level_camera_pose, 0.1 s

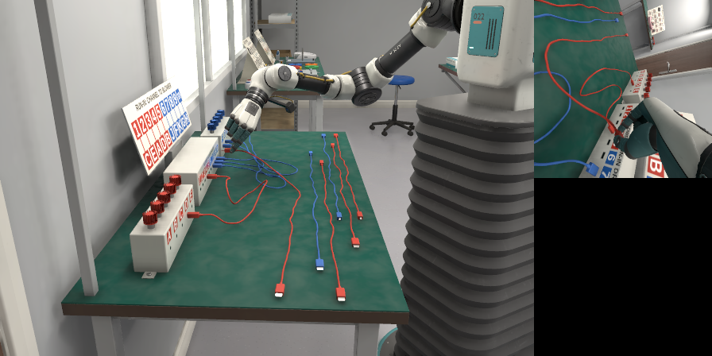R -100 395 1313, -54 84 1, -2 0 -100, 0, tips 16 37 124, 16 59 126, 7 45 62, -10 43 56, -22 42 51. Base. Camera 507, 0 35 94, 100 1 0
R475599578446584501498500400000t500500500i500500500m500500500r500500500l500500500 B500500500

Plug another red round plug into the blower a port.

R475599577446584502498501400000t502511496i502488496l500500501 B516526500
